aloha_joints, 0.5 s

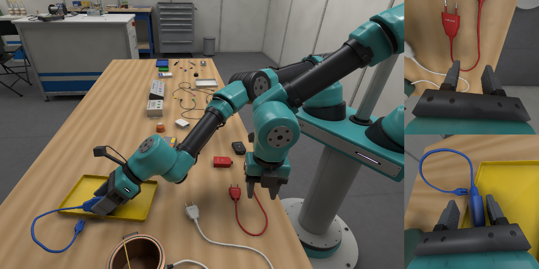R joints -2 83 38 -91 20 -85, 1019 -180 840, 82 -13 -55, -30 -93 -22, 56. L joints -19 52 89 -25 49 88, 686 59 886, 0 0 -100, -77 63 0, 45. Camera 1054 299 1324, -50 -67 -55, -81 59 2
[-0.334, 0.913, 1.547, -0.440, 0.853, 1.538, 0.48, -0.032, 1.453, 0.655, -1.595, 0.347, -1.480, 0.59]

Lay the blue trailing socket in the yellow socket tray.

[-0.334, 0.913, 1.547, -0.440, 0.853, 1.539, 0.48, -0.001, 1.400, 0.759, -1.763, 0.326, -1.319, 0.59]
